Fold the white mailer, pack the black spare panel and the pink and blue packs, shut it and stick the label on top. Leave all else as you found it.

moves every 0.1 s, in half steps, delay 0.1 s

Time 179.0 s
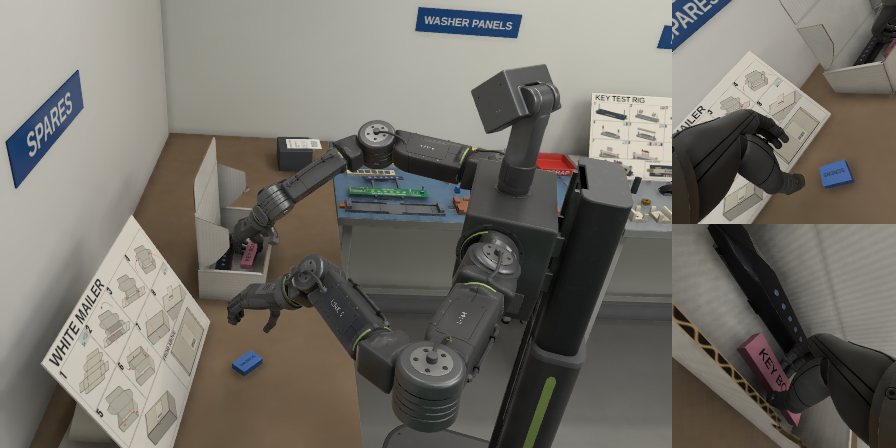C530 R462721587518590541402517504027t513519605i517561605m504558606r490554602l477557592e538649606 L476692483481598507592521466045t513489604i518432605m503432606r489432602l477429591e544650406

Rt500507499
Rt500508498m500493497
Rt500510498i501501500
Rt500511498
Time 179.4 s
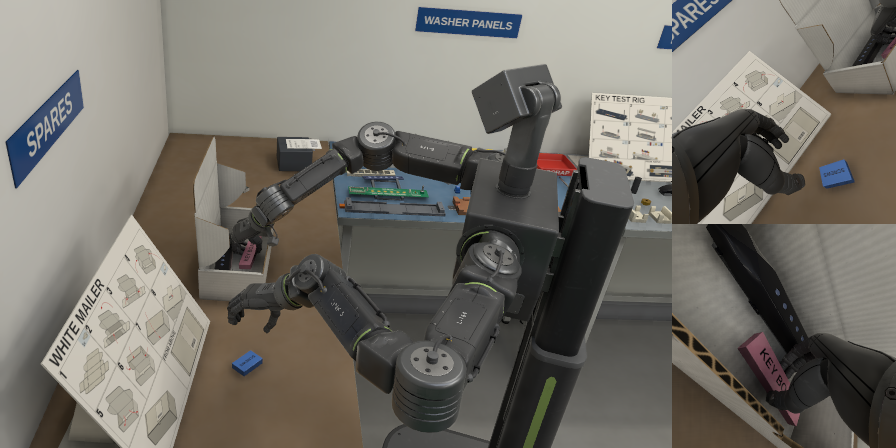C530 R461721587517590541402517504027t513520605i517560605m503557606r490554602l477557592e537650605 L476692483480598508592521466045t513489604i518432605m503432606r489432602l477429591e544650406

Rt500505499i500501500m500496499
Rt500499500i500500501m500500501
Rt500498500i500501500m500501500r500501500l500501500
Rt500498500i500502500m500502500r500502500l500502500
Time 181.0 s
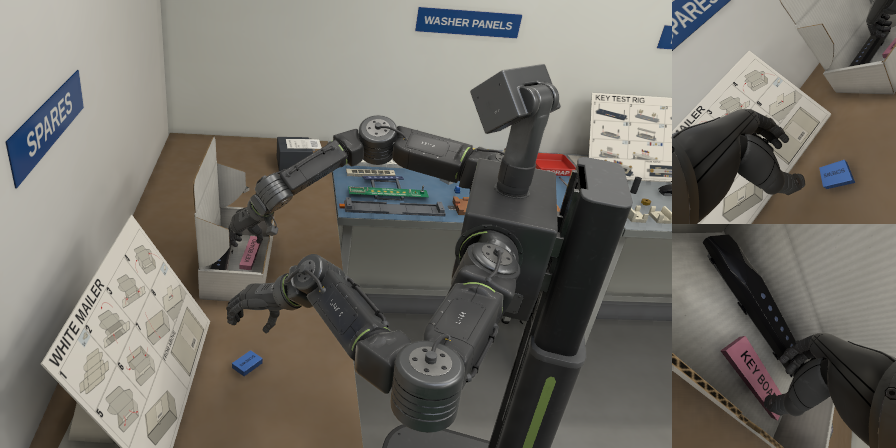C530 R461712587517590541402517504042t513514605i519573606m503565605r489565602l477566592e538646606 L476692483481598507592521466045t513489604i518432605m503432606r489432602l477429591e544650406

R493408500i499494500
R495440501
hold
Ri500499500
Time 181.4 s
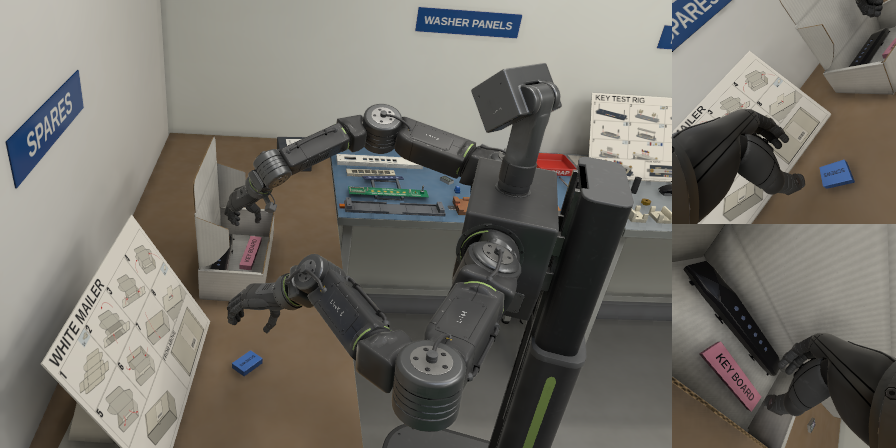C530 R460699587517590541402517504038t513514605i518565606m503565605r489565602l477566592e539638606 L476692483481598508592521466045t513489604i518432605m503432606r489432602l477429591e544650406

hold
hold
R518494506490488501500 L498510508497512494500t500505500i500495500m500495500r500495500l500498501
R531490511480478502500 L495522513492522486500
R541484517473470503500 L491534520489530480500
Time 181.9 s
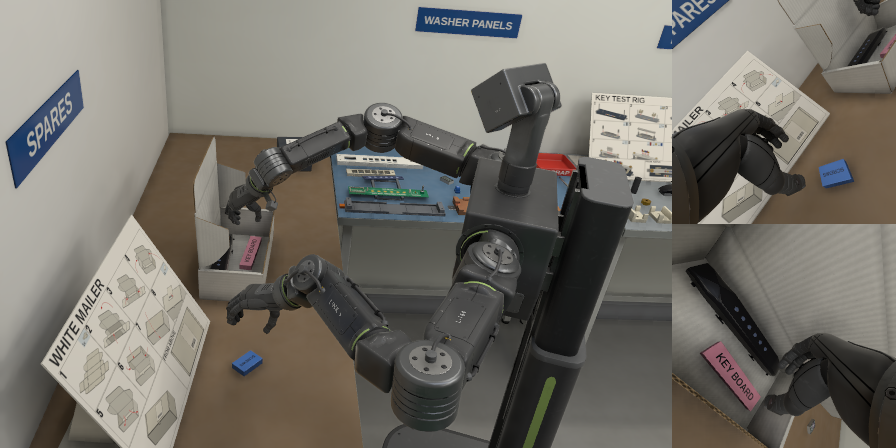C530 R460698587516591539401517501038t513514605i518565606m503565605r490565602l477566592e539638607 L475693483483598507591519463049t512491604i518429605m503430606r489429602l477427592e544650406

R545482519470468504500 L492536523487534479500l500498500
R547482518468466503500 L492542523487534479500
R548482516467466504500 L491550520489534480500
R551484520467466504500 L493570517491526483500
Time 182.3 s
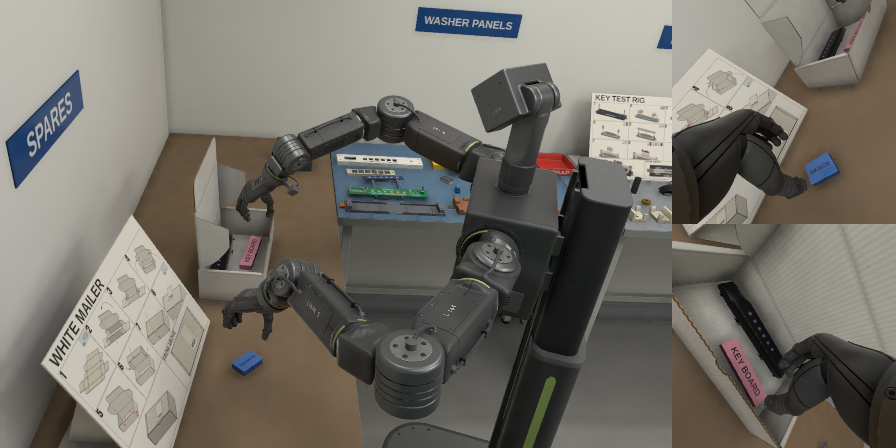C530 R467695589508596526403513480038t513514605i518565606m503565605r490565602l477566592e548637621 L474700487496600502584504446054t512494604i518427605m503427606r489427602l477426592e538649410

R557484526466468506500 L496586511493520489500
R570484538467476509500e588520583 L500570507
R586484552468486512500e605520586 L502540504
R595488564476506514500e615516580
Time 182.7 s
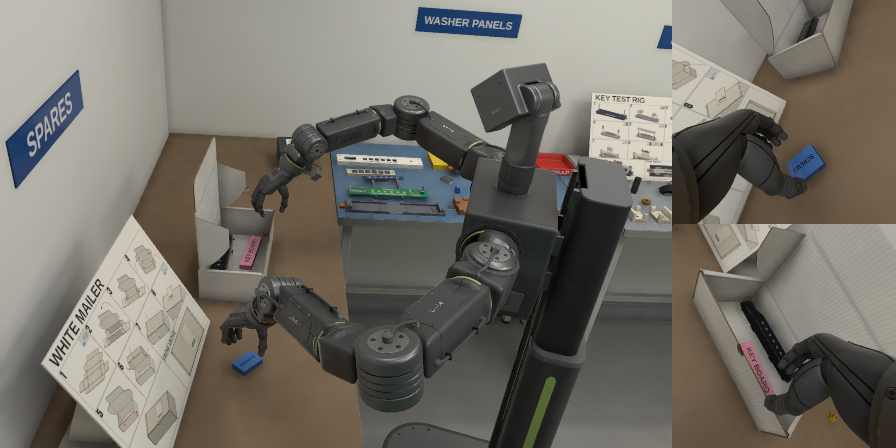C530 R476693593500600509408504462038t513514605i518565606m503565605r490565602l477566592e560641635 L473712488503600498577497436054t512494604i518427605m503427606r489427602l477426592e532650414

R596492569483524513500e618510568 L503500499500500500500
R592498569490536513500e616510555
R587500569495542513500 L501498498e496500502
R586500568497544512500 Le496494502
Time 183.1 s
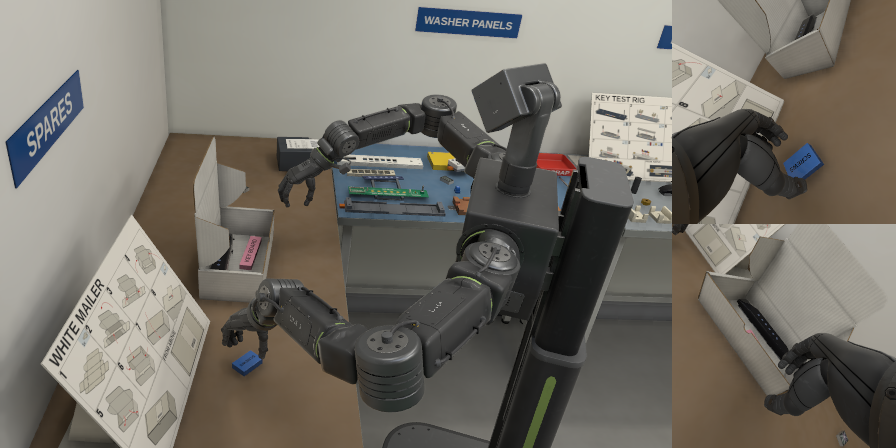C530 R491692604492600500404492474038t513514605i518565606m503565605r490565602l477566592e580642647 L473713489503600498577496436054t512494604i518427605m503427606r489427602l477426592e532651414

R586500570498544511500
R586500568498544511500
R585500569498544511500
R586500568497544512500
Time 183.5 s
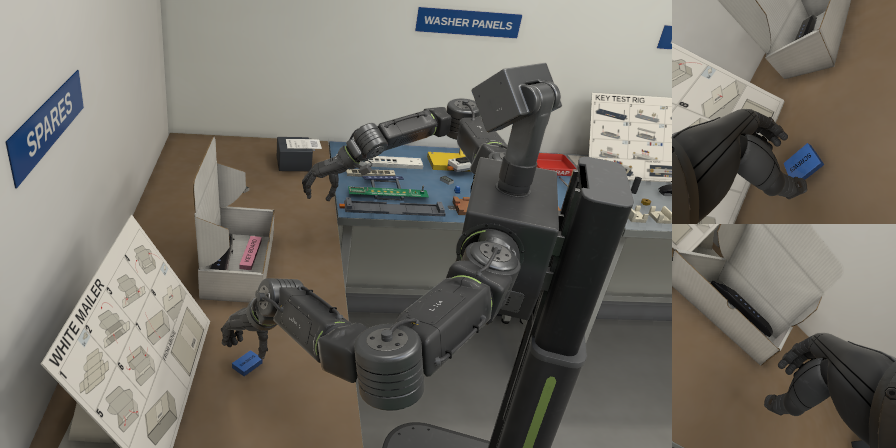C530 R505692615485599502401485499038t513514605i518565606m503565605r490565602l477566592e598645652 L473713489503600498577496436054t512494604i518427605m503427606r489427602l477426592e531650414

R580500565498542511500
R559502546498530508500
hold
R509500508500506500500
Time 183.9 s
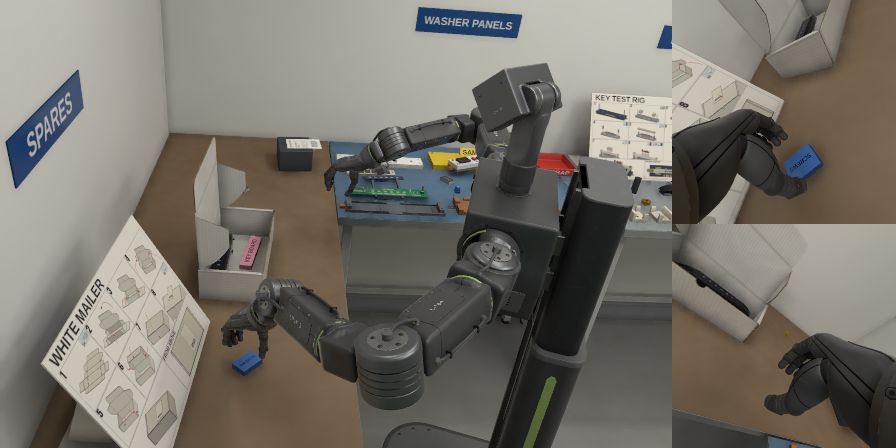C530 R517692625479598504404479520038t513514605i518565606m503565605r490565602l477566592e615649653 L474713489503600498577497436054t512494604i518427605m503427606r489427602l477426592e531650414

R502500501
hold
hold
hold
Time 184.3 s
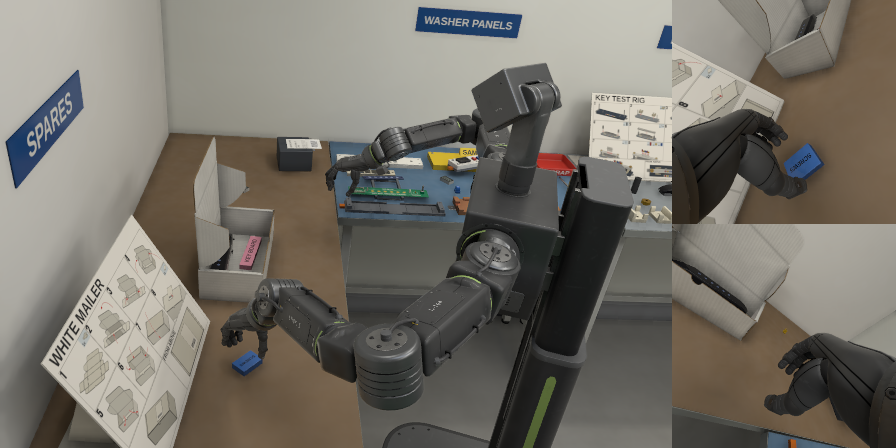C530 R518692625480598505405479522038t513514605i518565606m503565605r490565602l477566592e617650653 L473713489503600498577496436054t512494604i518427605m503427606r489427602l477426592e531650414

hold
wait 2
L500520500500498500500
L498542499
L498556499500496500500
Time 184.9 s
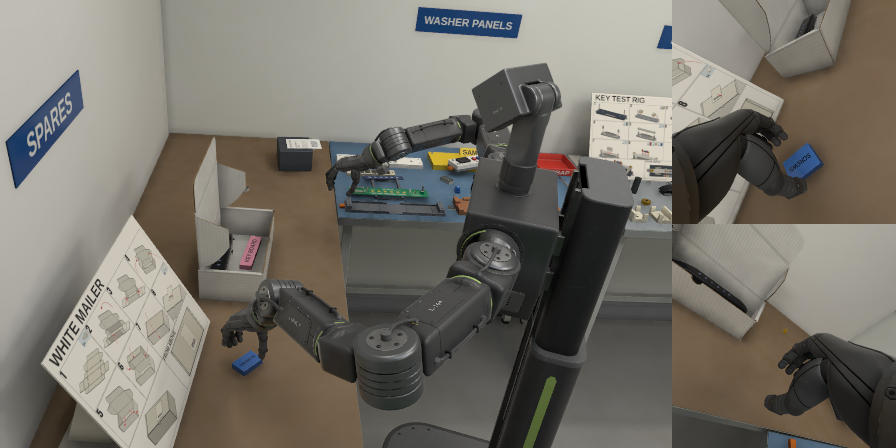C530 R518692625480598505405479522038t513514605i518565606m503565605r490565602l477566592e617650653 L473714489503600498577496437054t512494604i518427605m503427606r489427602l477426592e531650414

L500552500
L503536499
L503518499
hold
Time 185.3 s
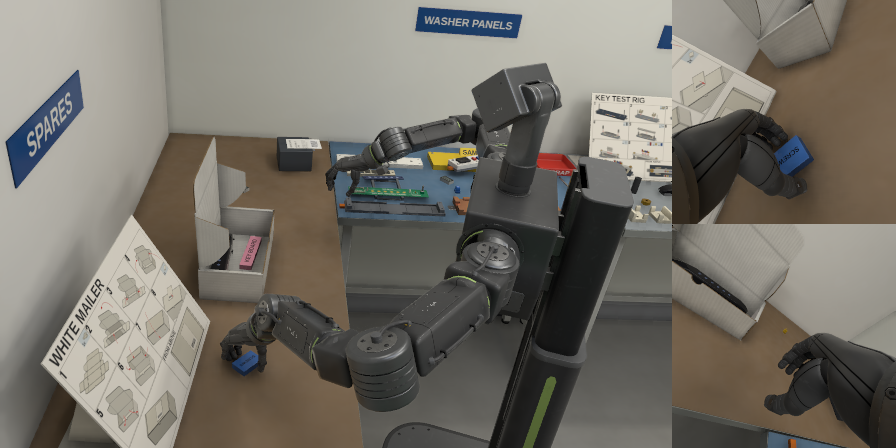C530 R518692625480598505405479522038t513514605i518565606m503565605r490565602l477566592e617650653 L473722489503600498578496438054t512494604i518427605m503427606r489427602l477426592e529653416

hold
Lt500497500i500503500m500503500r500503500l500501500
Lt500495500i500505500m500505500r500505500l500503500
Lt500495500l500503500
Lt500495500i500505500m500505500r500505500l499500499
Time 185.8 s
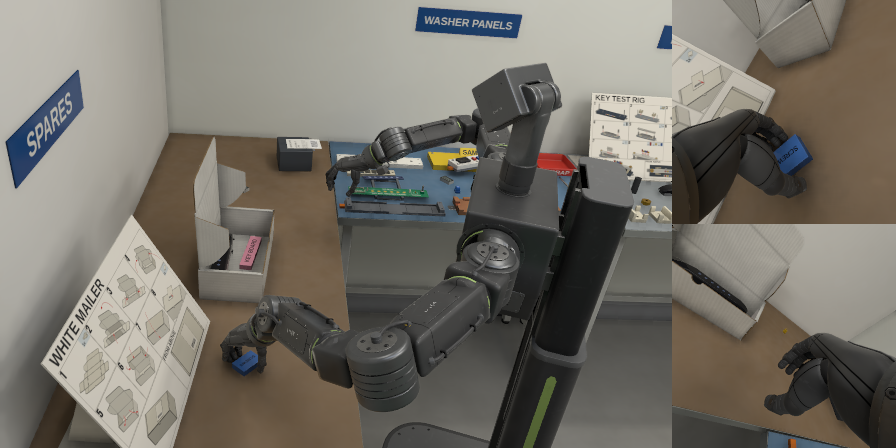C530 R518692625480598505405479522038t513514605i518565606m503565605r490565602l477566592e617650653 L473723489503600498578496438050t513492604i518430605m503429606r489430602l478429593e529653416

Lt500496500i500505500m500505500r500505500l499498498
Lt500496500i500505500m500505500r500505500l499497498
Lt500496500i500505500m500505500r500505500l499494498
Lt500496500i500505500m500506500r500505500
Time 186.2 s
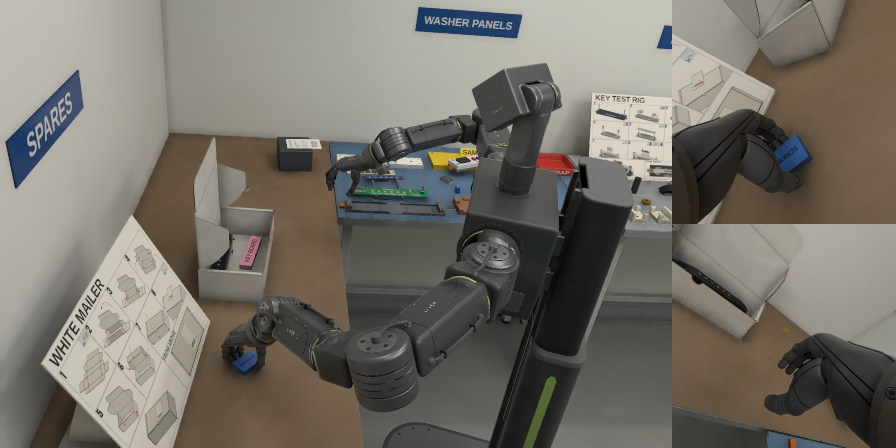C530 R518692625480598505405479522038t513514605i518565606m503565605r490565602l477566592e617650653 L473723489503600498578496438040t513487604i518435605m503434606r489435602l477431593e529653416

Lt500496500i500505500m500506500r500505500l500496500
Lt500501500i500503500m500506500r500505500
Lt500496499m500500499r500505500l500501500
Lt500490498i500503499m500500499r500503500l500501500
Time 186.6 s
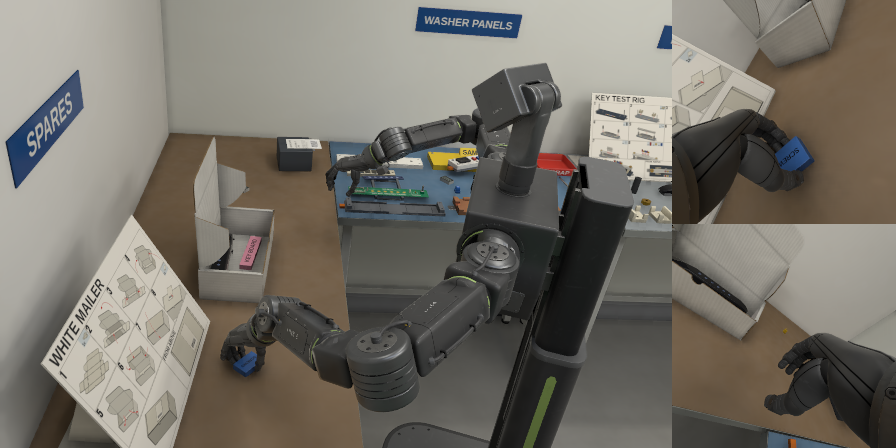C530 R518692625480598505405479522038t513514605i518565606m503565605r490565602l477566592e617650653 L473723489503600498578496438033t513486605i518440606m503441606r489441602l477424591e529653416

Lt500485497i500505498m500500499r500501500
Lm500503499r501502499l500501500
L502494501i500507499m500504499
L502476501
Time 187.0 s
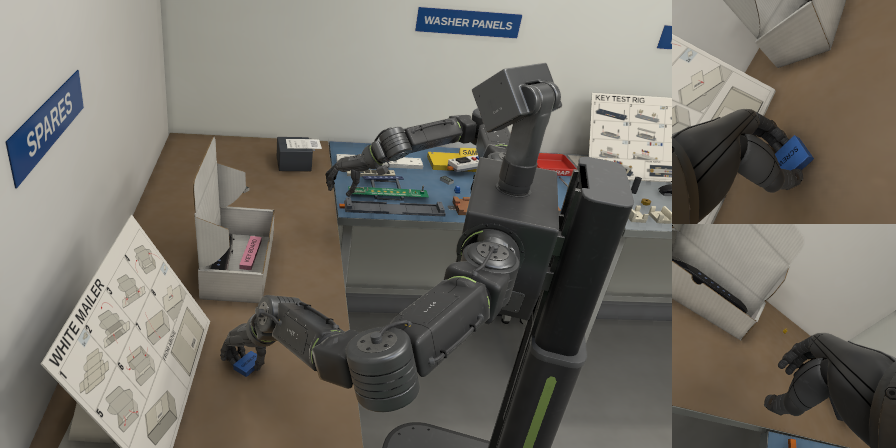C530 R518692625480598505405479522038t513514605i518565606m503565605r490565602l477566592e617650653 L473723489503600498578496438031t513483604i518440605m503440605r489441603l477426592e529653416

L502450501t499489498r500502499l500501500
L501422498
L501400498
L501390498
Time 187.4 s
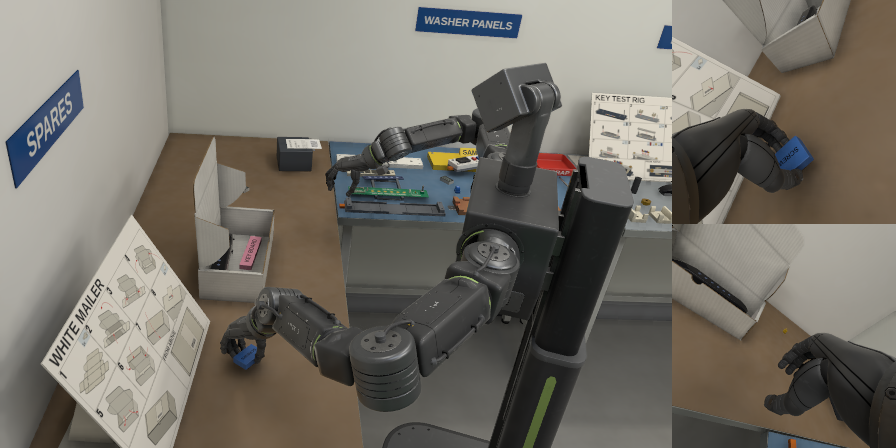C530 R518692625480598505405479522038t513514605i518565606m503565605r490565602l477566592e617650653 L473716489503600498578496438030t513483604i518441605m503441605r489442602l477427592e531652415

L503392499
L503422499
hold
hold
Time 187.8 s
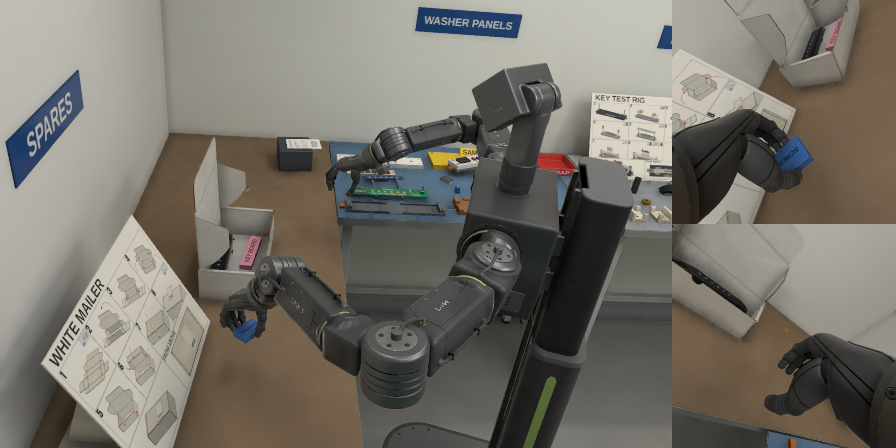C530 R518692625480598505405479522038t513514605i518565606m503565605r490565602l477566592e617650653 L473701489502600498578497438030t513483604i518441605m503441605r489442602l477428592e533648413

hold
hold
L503496543500506500500e469486526
L506494586500514500500e442482549
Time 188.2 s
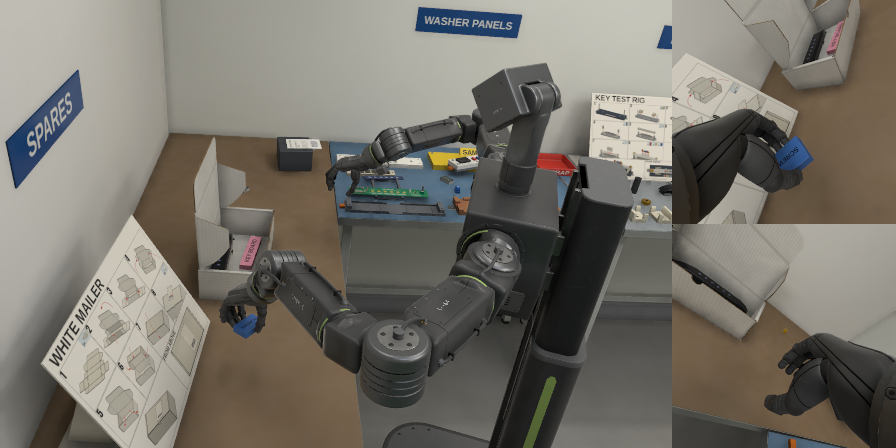C530 R518692625480598505405479522038t513514605i518565606m503565605r490565602l477566592e617650653 L473698489503600498578496438030t513483604i518441605m503441605r489442602l477428592e533648413

L505492623500518500500e422474571
L507494633500520500500
L508494634502520501500
L508492634502520501500
